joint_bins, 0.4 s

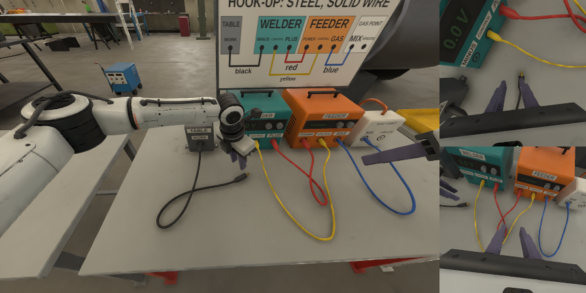R joints 120 99 -96 130 90 -85 23, 392 -398 231, 47 7 -88, 15 -99 0, 39. L joints 90 7 -96 80 85 -70 23, 504 -72 79, 16 -19 -97, -78 -63 0, 36. Torso joints 360. Base. Head 0 45. Camera 152 0 512, 71 0 -70, 0 -100 0

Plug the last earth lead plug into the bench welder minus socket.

129 127 129 128 129 127 128 78 127 111 128 112 137 124 95 72 127 128 128 128 128 128
